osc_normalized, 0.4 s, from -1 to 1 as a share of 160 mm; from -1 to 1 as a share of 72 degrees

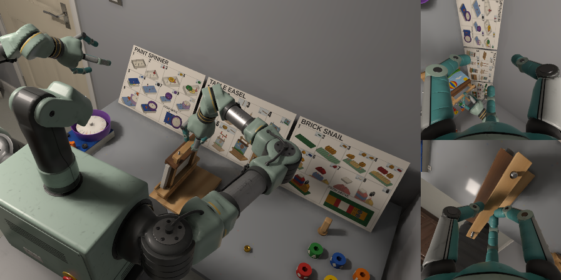R 527 0 280, 3 30 -95, -9 -95 -30, 16, tips 0 -22 146, 7 11 141, -7 11 142. L 507 360 502, 81 -14 -57, 56 51 66, 82, tips 0 49 147, 42 -24 147, -42 -24 147. Camera -224 -400 1129, 65 29 -70, 46 -88 7

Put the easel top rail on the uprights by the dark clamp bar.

[0.000, 0.000, 0.000, 0.000, 0.000, 0.000, 0.19, 0.000, -0.130, 0.025, 0.135, 0.061, 0.027, -0.134, 0.061, 0.027, 0.000, 0.000, 0.000, 0.000, 0.000, 0.000, -0.15, 0.000, 0.000, 0.000, 0.000, 0.000, 0.000, 0.000, 0.000, 0.000]
